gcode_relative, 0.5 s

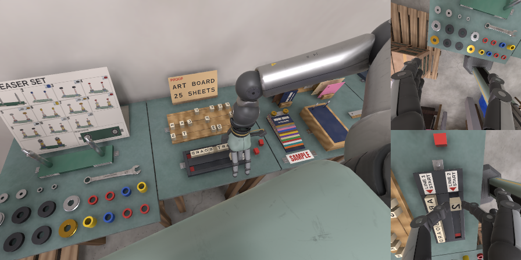R 341 -281 889, -8 1 -100, -98 17 8, 17, tips 0 -19 145, 23 80 144, 0 16 146, -23 77 145. L 347 444 1177, 0 0 -100, 0 -100 0, 126, tips 0 76 145, 23 -74 147, 0 -74 147, -23 -74 147. Base. Head -23 56. Camera 118 -28 1509, 51 -22 -83, -39 -92 0

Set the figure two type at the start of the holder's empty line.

T1 G91 G1 X-0.2 Y0.6 Z-9.5 A-0.2 B-0.4 C0.5 S2.2
T2 G91 G1 X0.3 Y0.2 Z-0.1
